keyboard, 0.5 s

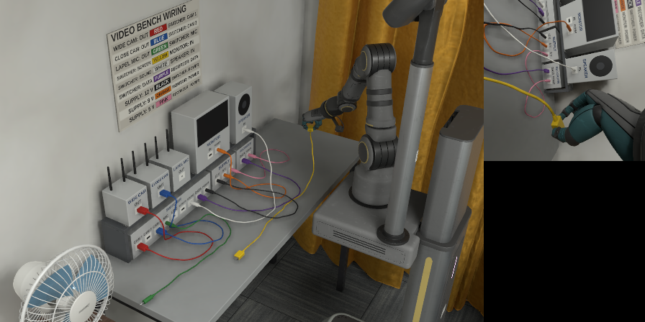R 247 999 1875, 1 85 53, -99 -8 15, 7, tips 11 24 104, 14 50 105, 6 38 53. Base. Camera 1174, 0 52 85, 100 0 0

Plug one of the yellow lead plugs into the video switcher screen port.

> a88 r8 s76 q15 x7 thumb -1 -13 6 index -2 12 6
